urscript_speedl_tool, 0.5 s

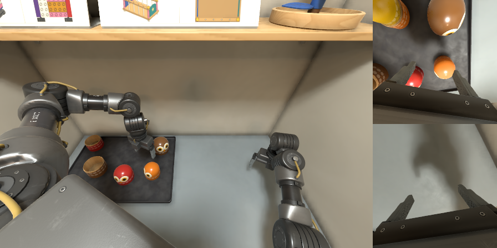R 371 635 355, 0 100 0, 88 0 -48, 110. L -210 604 439, 0 100 1, 91 1 -42, 92. Base. Head 29 43. Camera 737, 0 68 73, 100 0 0

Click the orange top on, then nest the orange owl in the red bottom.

speedl(in_tool([0.000, 0.000, 0.000, 0.00, 0.00, 0.00]), a=5) # right
rq_move(0) # right
speedl(in_tool([-0.045, 0.068, 0.061, -0.01, 0.02, 0.22]), a=5) # left
rq_move(41) # left
set_base([0.000, 0.000, 0.000])
set_head([0.00, 0.00])
